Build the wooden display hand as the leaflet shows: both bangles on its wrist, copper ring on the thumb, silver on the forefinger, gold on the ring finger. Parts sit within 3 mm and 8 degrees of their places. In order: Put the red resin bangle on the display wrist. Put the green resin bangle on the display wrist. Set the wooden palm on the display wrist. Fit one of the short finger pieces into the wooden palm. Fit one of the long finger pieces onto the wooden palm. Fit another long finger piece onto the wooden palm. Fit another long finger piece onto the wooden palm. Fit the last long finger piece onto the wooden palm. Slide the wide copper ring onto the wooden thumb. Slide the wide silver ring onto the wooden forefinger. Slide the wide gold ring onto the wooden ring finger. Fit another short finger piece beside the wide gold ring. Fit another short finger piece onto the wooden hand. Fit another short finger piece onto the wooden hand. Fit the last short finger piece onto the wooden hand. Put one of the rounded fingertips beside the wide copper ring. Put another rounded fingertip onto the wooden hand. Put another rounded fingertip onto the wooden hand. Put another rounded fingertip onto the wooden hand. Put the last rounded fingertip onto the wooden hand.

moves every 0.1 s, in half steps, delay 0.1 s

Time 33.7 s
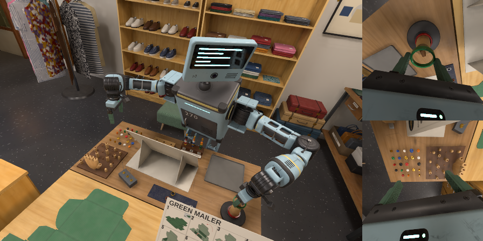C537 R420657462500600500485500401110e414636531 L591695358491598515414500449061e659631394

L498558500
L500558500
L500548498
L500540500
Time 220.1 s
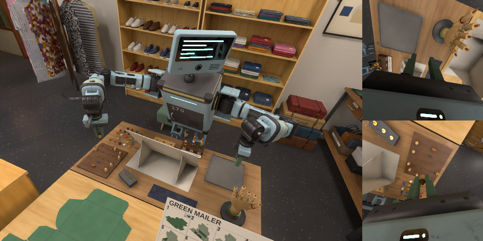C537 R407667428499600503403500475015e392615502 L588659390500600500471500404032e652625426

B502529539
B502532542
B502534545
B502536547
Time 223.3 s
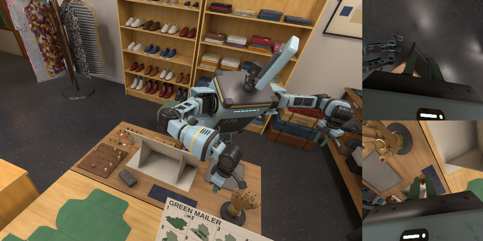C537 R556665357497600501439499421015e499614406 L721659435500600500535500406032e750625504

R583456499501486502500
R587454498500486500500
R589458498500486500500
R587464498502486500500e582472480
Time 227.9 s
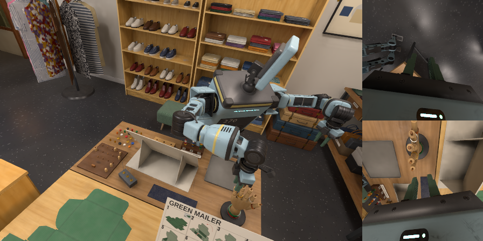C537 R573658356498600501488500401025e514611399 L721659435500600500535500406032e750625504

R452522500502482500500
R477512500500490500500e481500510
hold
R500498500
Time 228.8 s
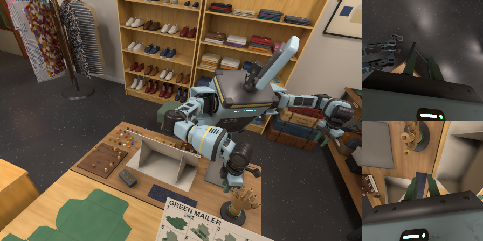C537 R564662356498600501500501400025e504614403 L721659435500600500535500406032e750625503

B498485480
B498481475
B497478470
B497475465
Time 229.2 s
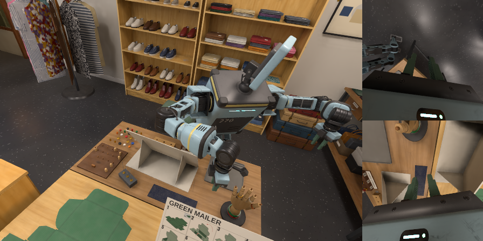C537 R549662358498600501494501400025e493614408 L710659428500600500529500404032e743625494

B496472461
B496469457
B495467454
B495465452
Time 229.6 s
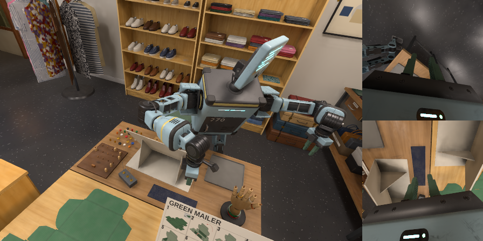C537 R520662364498600501482501402025e470614420 L689659414500600500518500402032e729625477

B495464450
B494463448
B494462448
B494462448
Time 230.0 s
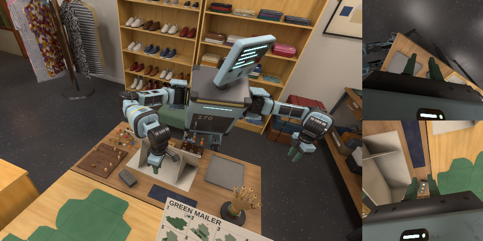C537 R484662377498600501468501405025e443614440 L658659401500600500503500400032e708625456

B495463449
B495464450
B495465452
B495467454
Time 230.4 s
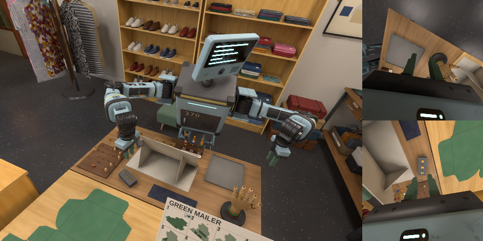C537 R449662395498600502453501411025e419614464 L625659393500600500487500401032e683625439

B496470458
B496473462
B497476466
B497479471
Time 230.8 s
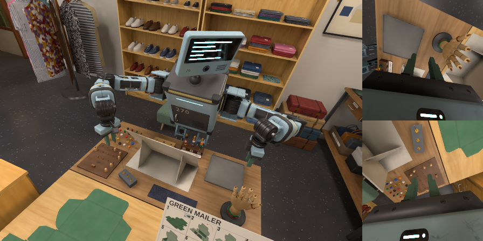C537 R423662415499600502442501418025e401614487 L597659390500600500474500403032e660625428

B498482476
B498486481
B499491487
B500495493
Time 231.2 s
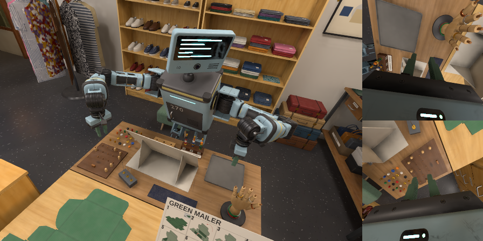C537 R409662428499600502436501423025e393614502 L580659390500600500467500406032e646625423

hold
hold
hold
hold
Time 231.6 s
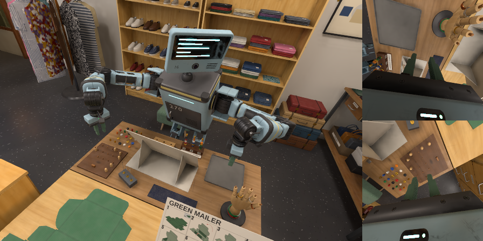C537 R407662430499600502435501424025e391614504 L577659389500600500466500406032e644625423

hold
hold
hold
R489514510500494500500
R477532519500486500500
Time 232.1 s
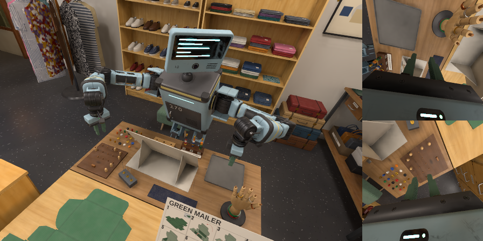C537 R407662430499600502436500423025e391614504 L578659389500600500466500406032e644625423

R459554531500478498500
R449568538499472498500
R443578545498468500500
R443580545498466500500
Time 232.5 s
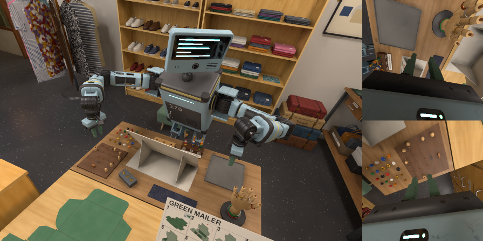C537 R397675437499600501450501413025e388620511 L577659389500600500466500406032e644625423

R446582542500466498500
R446584540500468498500
R454590536498468500500e494526530
R464590528498468500500
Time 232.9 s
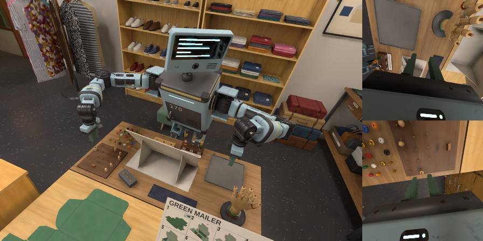C537 R385693447500600501474501404025e385628521 L578659389500600500466500406032e644625423

R479574517498476500500
R492556508500486500500
R498530501
hold
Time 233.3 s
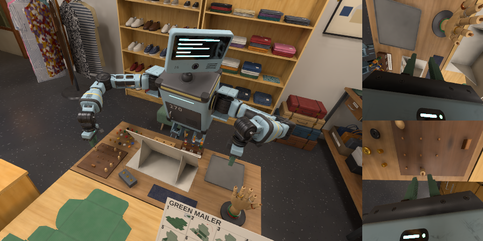C537 R381708450500600500489501401025e385633524 L577659389500600500466500406032e644625423

R500500500
hold
hold
R502518499
R504536499
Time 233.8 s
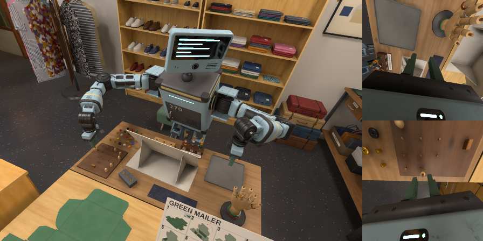C537 R381708450500600500489500401025e385633524 L577659389500600500466500406032e644625423

R504542499
R502538500
R500524500
R500510500
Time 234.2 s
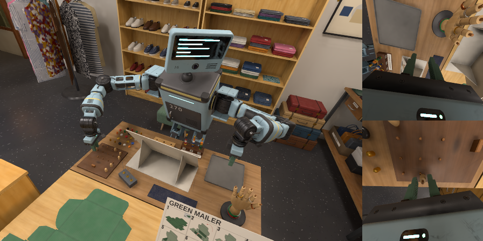C537 R382717450500600501489501401025e386636522 L577659389500600500466500406032e644625423

hold
hold
R500500500500500500475
hold
hold
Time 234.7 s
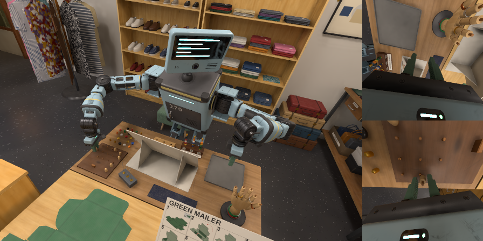C537 R382717449500600500489500401017e386637522 L577659389500600500466500406032e644625423

hold
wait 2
R500478500500502500500
R500456500500508500500
R503430497501518502500
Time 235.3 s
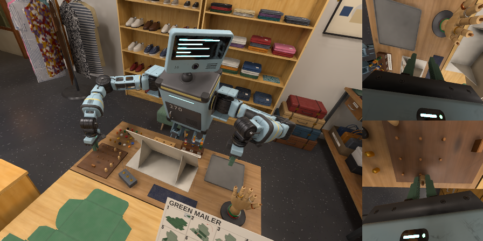C537 R382716449500600500488500401015e386636522 L577659389500600500466500406032e644625423

R508412494503524503500e499464498
R511400488504528501500e500458492
R517400484506530501500
R523402475505530503500
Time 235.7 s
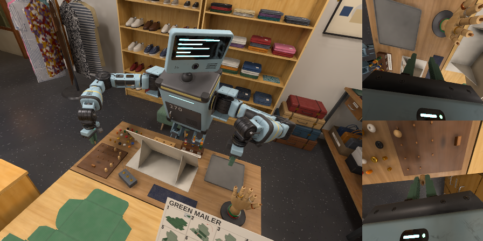C537 R383698448499600502472501404015e385629523 L578659389500600500466500406032e644625423

R528406470505530503500
R533410467503528503500
R533418467503528503500
R527436474503522503500
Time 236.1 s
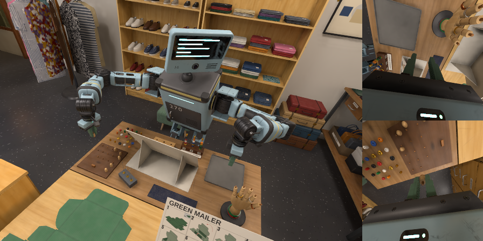C537 R389677442497600505451503413015e387622516 L577659389500600500466500406032e644625423

R520456480501514502500
R509478490
R503494497500502500500
hold
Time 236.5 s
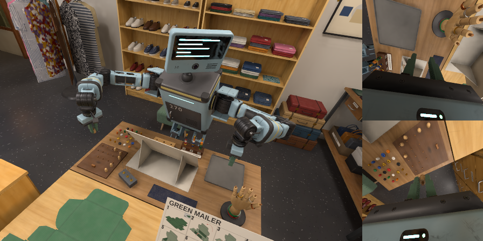C537 R394667438496600507441504419015e389618510 L578659389500600500466500406032e644625423

hold
hold
B500502503
B500506509
B501511515
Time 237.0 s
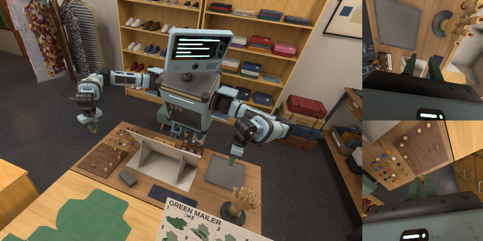C537 R394667437497600507441504419015e389618510 L578659389500600500466500406032e644625423

B501515521
B501519527
B501522532
B501525536
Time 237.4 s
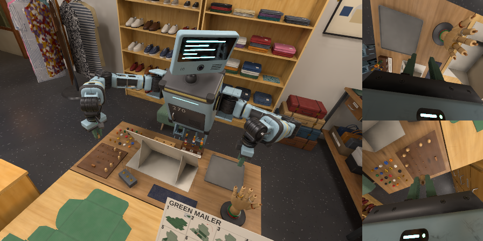C537 R405667426496600507446504416015e395618498 L591659389500600500472500404032e655625427

B501529541
B502532545
B502534549
B501535551
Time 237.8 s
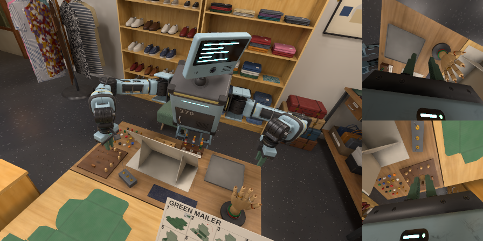C537 R428667406495600506457504410015e410618476 L617659392500600500484500401032e676625437

B501537553
B501538554
B501538555
R500500500 B501538555
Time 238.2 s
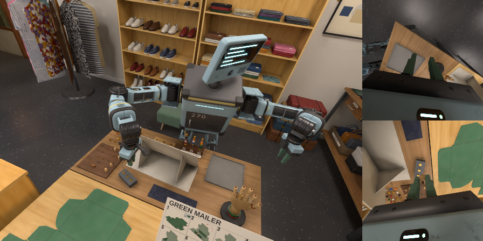C537 R461667384494600506472504404015e432618450 L651659400500600500500500400032e702625454

B501537553
B501536552
B501534549
B501532547
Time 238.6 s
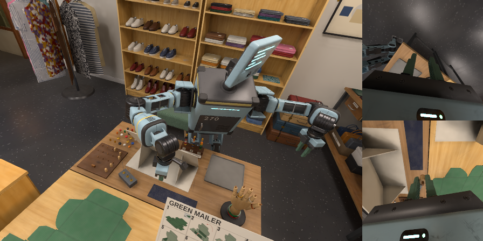C537 R499667367493600505488504401015e459618428 L683659414500600500516500401032e725625476

B501530543
B501528539
B501524534
B501520530
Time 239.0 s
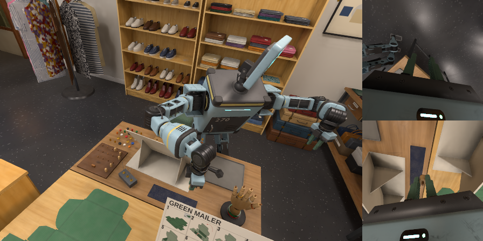C537 R531667358493600504501504400015e484618413 L708659430500600500529500404032e741625496

B501516524
B501512518
B501508512
hold
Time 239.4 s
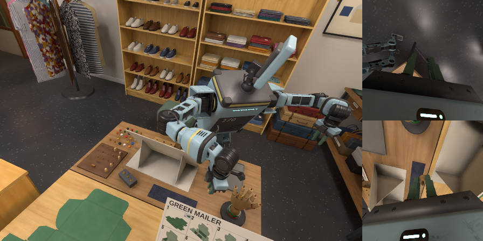C537 R550667355492600503509504400015e498618406 L720659440500600500536500407032e748625508

hold
hold
hold
hold
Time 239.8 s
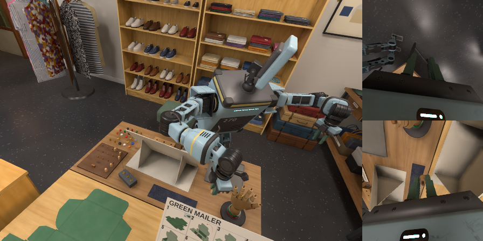C537 R552667355493600503510504401015e500618406 L721659441500600500537500407032e749625510

R521490499500506502500
R540480496500512502500
R566468494499518504500
R586460493499524504500
